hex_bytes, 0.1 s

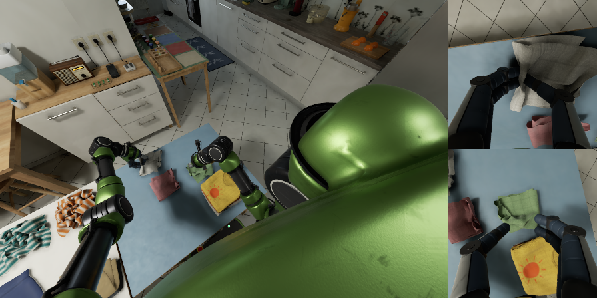R -107 654 330, -13 93 35, 93 -1 37, 40, tips 0 -29 146, 12 28 147, -12 28 147. L -478 784 385, 0 100 1, 92 -1 38, 1, tips 0 8 141, 12 -10 144, -12 -10 144. Base. Camera 1620, 0 85 53, 100 0 0

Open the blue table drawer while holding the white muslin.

800800800800800800ADA800800800800800800800800800800800800800800800FF180080080080080080080080C802800800800
